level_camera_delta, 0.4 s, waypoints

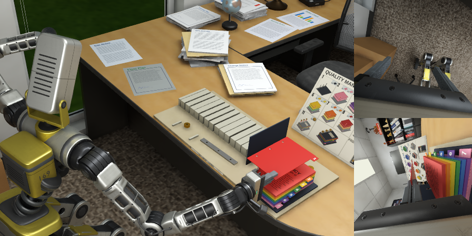R 360 1094 1168, 80 0 60, 0 100 0, 1. L -504 1053 1702, 0 100 0, 76 0 -65, 110. Base. Camera 1972, 1 59 81, 100 -2 0

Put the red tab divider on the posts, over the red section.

R509531488500501500499 L500500499 B500500500
